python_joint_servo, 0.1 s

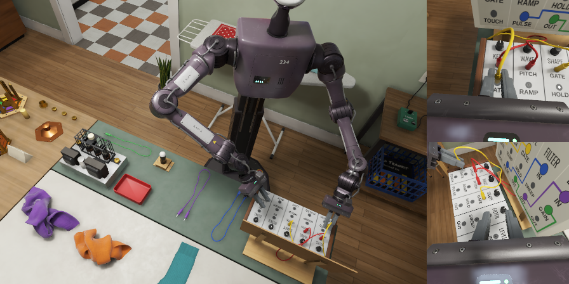R joints 74 41 -111 104 -8 -19 -99, 512 8 194, 49 59 -64, 77 -64 0, 26. L joints 5 31 -3 84 -42 -26 -150, 577 285 118, 65 -30 -70, -42 -91 -1, 11. Torso joints 890. Base. Camera 1021 -272 1277, -59 5 -80, 0 100 7
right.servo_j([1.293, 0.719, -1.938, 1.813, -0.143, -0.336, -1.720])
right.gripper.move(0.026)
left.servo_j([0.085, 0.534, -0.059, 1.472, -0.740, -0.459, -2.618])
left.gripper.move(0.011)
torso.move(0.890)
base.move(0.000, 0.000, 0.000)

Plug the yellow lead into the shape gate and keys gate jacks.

right.servo_j([1.292, 0.718, -1.938, 1.812, -0.143, -0.336, -1.720])
left.servo_j([0.085, 0.532, -0.060, 1.467, -0.739, -0.453, -2.619])
left.gripper.move(0.001)
